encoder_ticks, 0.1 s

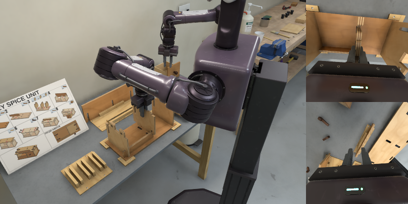R joints 122 75 -125 101 -84 7 13, 435 -429 209, 0 0 -100, -98 -18 0, 24. L joints 104 3 -117 100 -62 10 -15, 400 -34 133, 0 0 -100, -34 -94 0, 9. Torso joints 830. Base. Camera -54 784 901, 35 -72 -60, -90 -43 -1
3436,2901,621,3194,1093,2124,2200,24,3233,2086,717,3181,1344,2158,1880,9,830,0,0,2048

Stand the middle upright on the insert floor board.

3436,2901,621,3194,1093,2124,2200,24,3226,2085,711,3178,1348,2151,1878,0,830,0,0,2048
